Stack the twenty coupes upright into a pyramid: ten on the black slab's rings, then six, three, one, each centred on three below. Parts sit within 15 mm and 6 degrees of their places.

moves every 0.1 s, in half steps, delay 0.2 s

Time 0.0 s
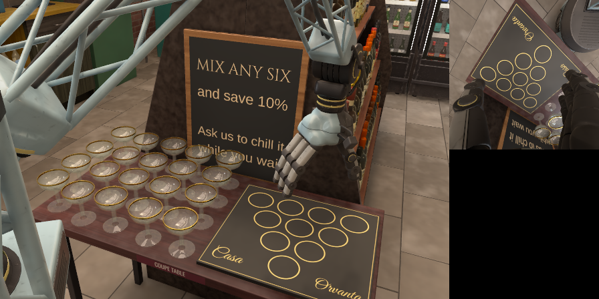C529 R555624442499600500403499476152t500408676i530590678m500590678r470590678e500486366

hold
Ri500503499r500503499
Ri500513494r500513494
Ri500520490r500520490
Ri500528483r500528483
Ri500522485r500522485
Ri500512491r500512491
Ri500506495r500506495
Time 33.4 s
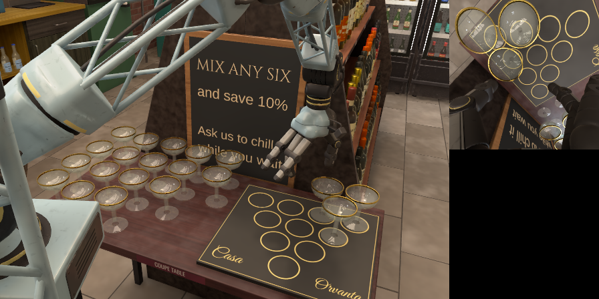C529 R556638479500600499410500457102t500435676i530623658m500560678r470625657e510501399

R383506508500504503500
R385504507501504501500
R385504507500504500500
R382504507499506501500
R383504508
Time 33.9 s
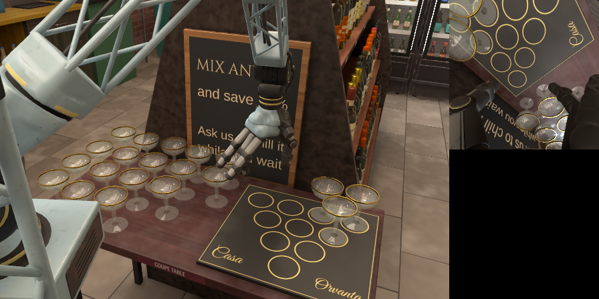C529 R526639481500600499408500461101t500437676i530623658m500561678r470625657e498489403

R385502507501504501500
R383504508501504501500
R383504508501504501500
R383504508499504501500
R385502507499504501500
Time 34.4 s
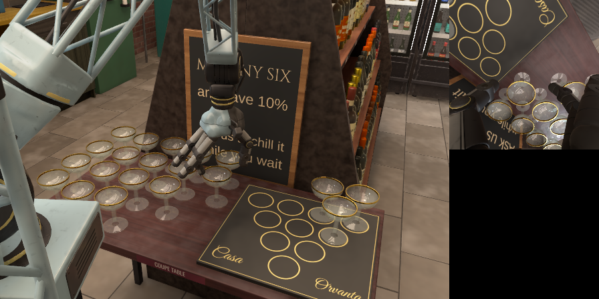C529 R495640483500600499406500465101t500437676i530623658m500561678r470625657e484481410

R384504505500504500500
R383504508501504501500
R383504508501504501500
R385504507500506503500
R384504505
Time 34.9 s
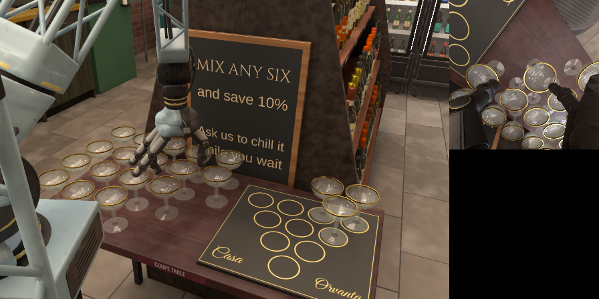C529 R465641485500600500405500469101t500437676i530623658m500561678r470625657e468477419

R382502507500504500500
R383502508500504500500
R382504507500504500500
R385506507501504501500
R383504508501504501500
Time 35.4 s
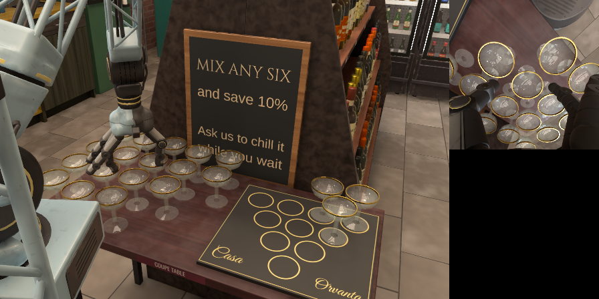C529 R435642487500600500404500473101t500437676i530623658m500561678r470625657e450474427

R382504507501504501500
R382504507500504500500
R384504505500504500500
R385504507500504503500
R388504507500504503500
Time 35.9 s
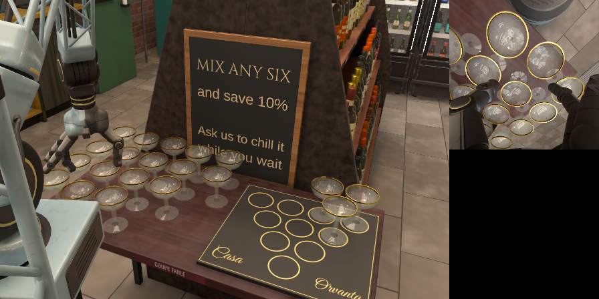C529 R407643488500600500403500477101t500437676i530623658m500561678r470625657e431475435

R393504507
R415508504500502500500
R446510503
R477508502
hold
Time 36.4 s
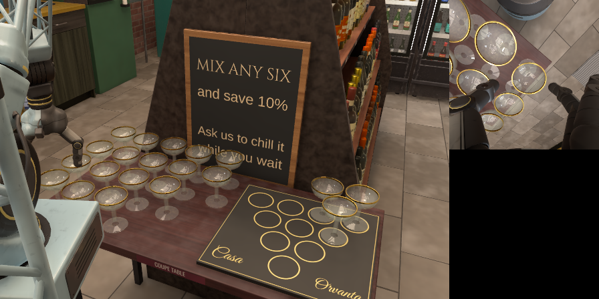C529 R377645490500600500402500480101t500437676i530623658m500561678r470625657e415478440

R500500500
hold
R500504500t500501500m500498500
R504526502m500497500
R508548500t500504500i500499500m500492500r500497503
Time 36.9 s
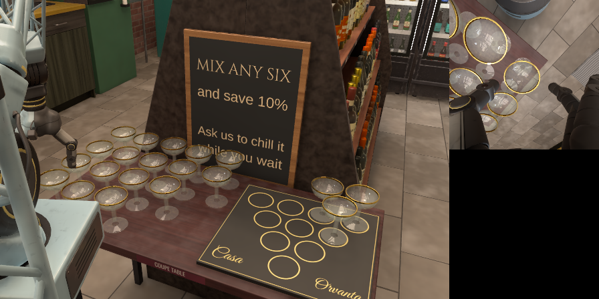C529 R374646490500600500402500481101t500437676i530623658m500561678r470625657e413479441

R507556502t500502500i500501499m500499500r500500499
R503546500i500503497
R500526500i500503497
Ri500505496r500503497
Rr500503497
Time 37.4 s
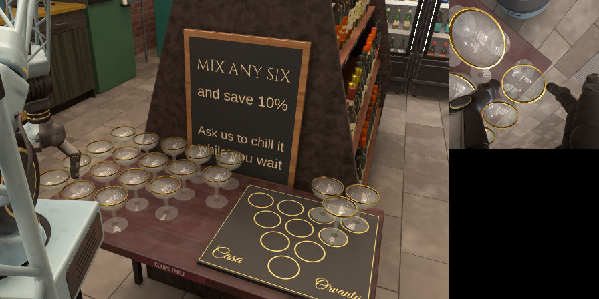C529 R375656491500600500402500480096t500439676i530621660m500557678r470622660e410485447

Rr500503497
Rt500502500i500503498m500498500r500505496
Rt500505500m500495500
Rt500509500m500491500
Rt500511500m500490500
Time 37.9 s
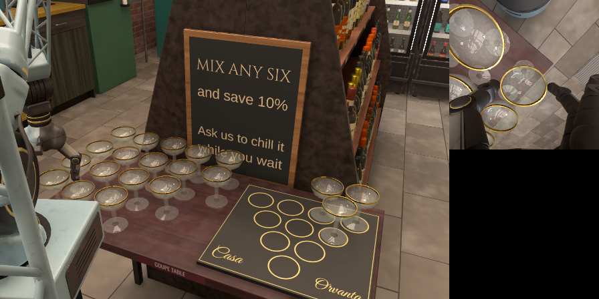C529 R375657491500600500402500480097t500439676i530623658m500558678r470619662e410486448

Rm500495500
Rt500496500m500499500
Rt500499500i500497502m500491500r500500499
Rt500504500i500493506m500483499r500496503
Rt500510500i500492506m500481498r500492506
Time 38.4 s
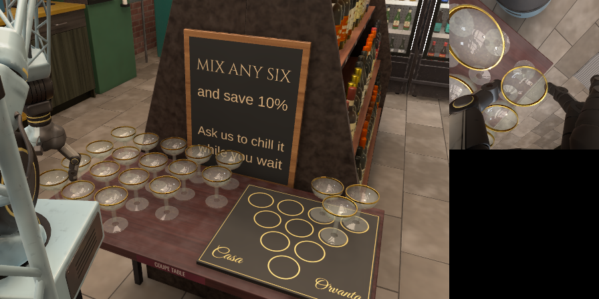C529 R375657491500600500402500480084t500445676i530624657m500552678r470623659e410486448

R500496500i500492506m500485498r500493506
R500484500t500514499i500492506m500483497r500495503
R500464500t500513499i500492505r500498502
R501432499t500512499i500492505r500497502
R501404499t500510499i500492505r500493504
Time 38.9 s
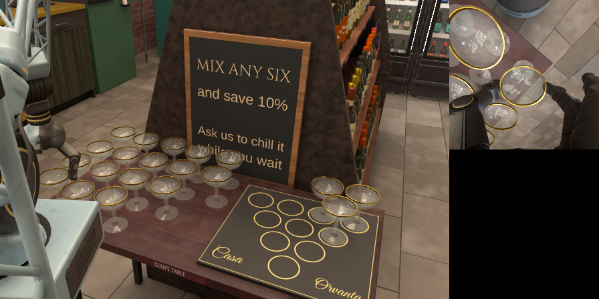C529 R375655491500600500402500480080t500445676i530613666m500548678r470610669e410485447

R501390499i500493504r500494503
R506390497i500493504m500483498r500496502
R527406494500502500500i500493504r500495502
R554426491500506500500i500494503r500494503
R584456489499514501500i500494503r500494503
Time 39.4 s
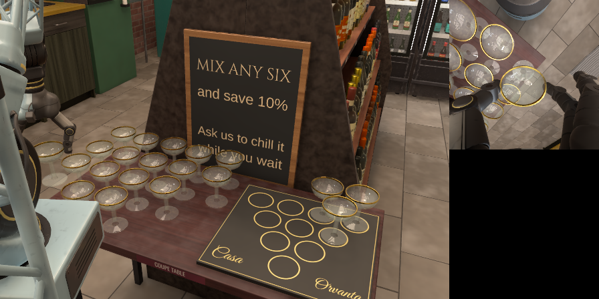C529 R376631490500600501402500480080t500445676i530602672m500548678r470603672e417472433

R601478490499522501500r500495502
R611494486499526499500
R610498484499528499500
R610498484500528500500
R613498485500528500500
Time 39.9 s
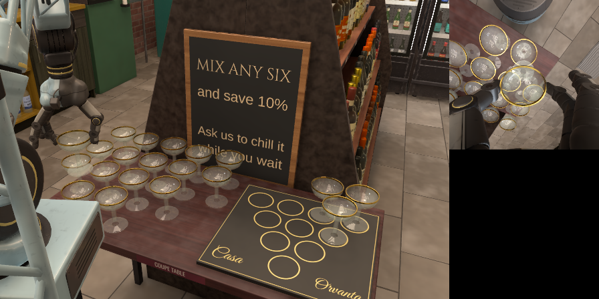C529 R399623487500600500400500497080t500445676i530595676m500549678r470595676e427464420

R611500486499528499500
R610500484499528499500
R610498484500530500500
R610496484500530500500
R611498486500528497500
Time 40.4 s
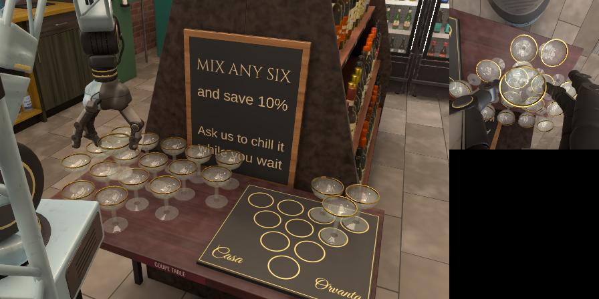C529 R428623483499600500403499522079t500445676i530595676m500548678r470595676e437462413

R610500487500528497500
R610500484499528499500
R611500483500528500500
R610502484500528500500
R611500486501528499500
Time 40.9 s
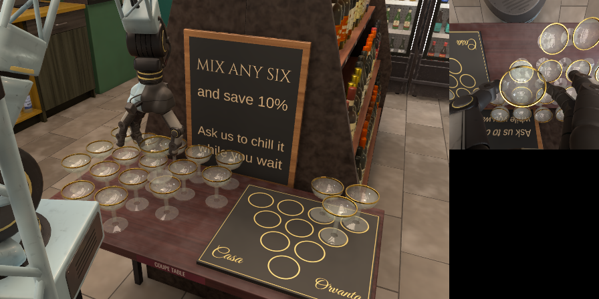C529 R457623479500600500412500547079t500445676i530595676m500548678r470595676e446462409

R610504484500528497500
R610508484499528499500
R608512486500528500500
R608512486500528500500
R607518484500528497500
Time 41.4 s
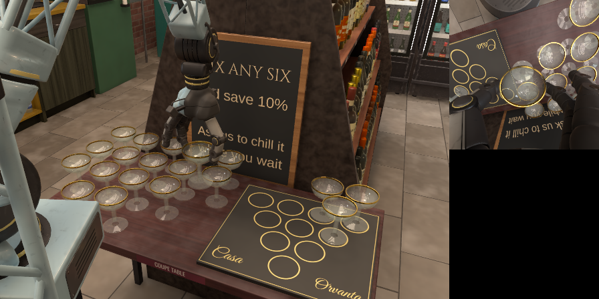C529 R485625476500600500427500568079t500445676i530595676m500548678r470595676e457465408

R606524486500526497500
R606530486501526499500
R607530484500528500500
R606530486500528500500
R604530487500526497500
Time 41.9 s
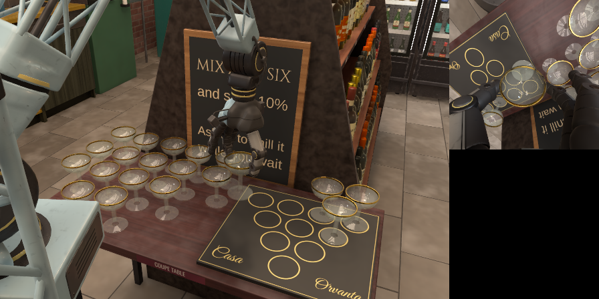C529 R510630472500600500443500582079t500445676i530595676m500548678r470595676e470472409

R604530484500526497500
R603530486501526499500
R601532487501520499500
R594532488501514499500
R570526491
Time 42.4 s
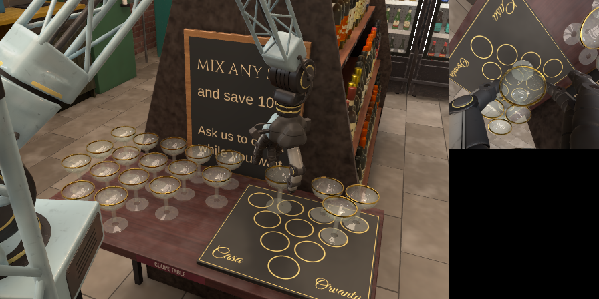C529 R541640468500600500467500595079t500445676i530595676m500548678r470595676e485483412

R544518492
R519508497
R504502499
hold
hold
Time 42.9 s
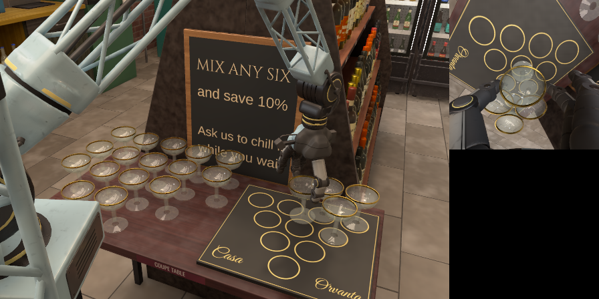C529 R554645466500600501471499596079t500445676i530595676m500548678r470595676e494492412

hold
hold
R500514494500500503500
R499530490503500506500
R499538490503500506500
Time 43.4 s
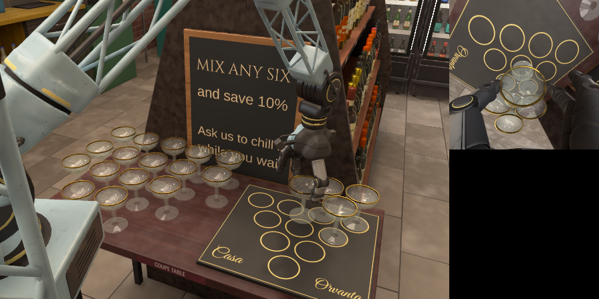C529 R554645466500600501471499596079t500445676i530595676m500548678r470595676e494492412

R499532496
R497524500
R499514501
R500504500
hold
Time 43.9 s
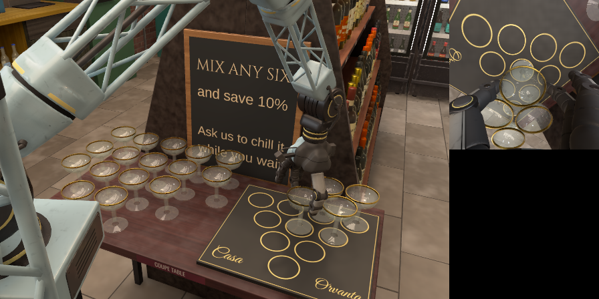C529 R554654465497600502471497596079t500445676i530595676m500548678r470595676e499497412

R500498500
hold
R500500500t500508500m500488498
Rt500503500m500496500
Rt500499500m500501500
hold
Rt500499500
Rt500499500m500501500
